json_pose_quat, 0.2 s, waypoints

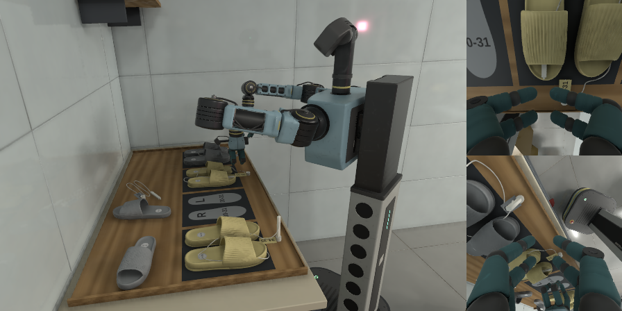R 527 -55 145, -9 24 -97, -94 -34 0, 26, tips 18 -21 131, 19 21 131, -19 21 131, -19 -21 131. L 411 149 82, 0 0 -100, 74 -67 0, 14, tips 19 14 108, 19 -16 108, -19 -17 108, -19 16 108. Base. Camera -381 1054 599, 62 -69 -37, -75 -66 -3
{"right": {"position": [0.527, -0.055, 0.145], "rotation": [0.073, -0.812, 0.570, 0.107], "gripper": 0.026, "thumb": [0.018, -0.021, 0.131], "index": [0.019, 0.021, 0.131], "middle": [-0.019, 0.021, 0.131], "ring": [-0.019, -0.021, 0.131]}, "left": {"position": [0.411, 0.149, 0.082], "rotation": [0.001, 0.913, 0.408, 0.000], "gripper": 0.014, "thumb": [0.019, 0.014, 0.108], "index": [0.019, -0.016, 0.108], "middle": [-0.019, -0.017, 0.108], "ring": [-0.019, 0.016, 0.108]}, "base": [0.000, 0.000, 0.000]}

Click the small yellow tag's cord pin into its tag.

{"right": {"thumb": [0.018, -0.021, 0.132], "index": [0.019, 0.021, 0.132], "middle": [-0.019, 0.022, 0.131], "ring": [-0.019, -0.022, 0.131]}, "left": {"position": [0.411, 0.149, 0.042], "rotation": [0.002, 0.912, 0.409, -0.002], "gripper": 0.017, "thumb": [0.019, 0.017, 0.109], "index": [0.019, -0.016, 0.109], "middle": [-0.019, -0.017, 0.109], "ring": [-0.019, 0.016, 0.109]}, "base": [0.000, 0.000, -0.001]}
